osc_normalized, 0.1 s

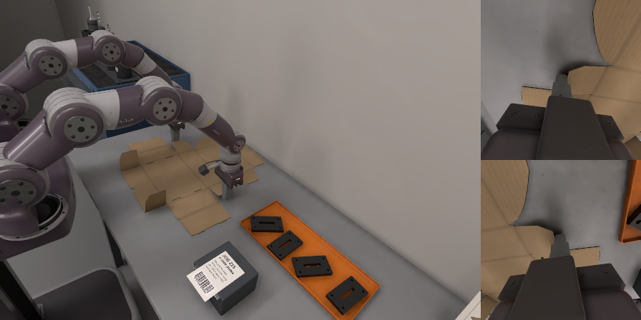R 568 -192 19, 0 1 -100, 1 -100 -1, 0. L 565 202 19, 1 0 -100, 2 -100 0, 0. Base. Camera 145 -751 683, 52 62 -59, 81 -58 9

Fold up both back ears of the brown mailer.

[0.000, 0.015, 0.040, 0.000, 0.000, 0.000, 1.00, 0.000, -0.016, 0.041, 0.000, 0.000, 0.000, 1.00, 0.000, 0.000, 0.000]
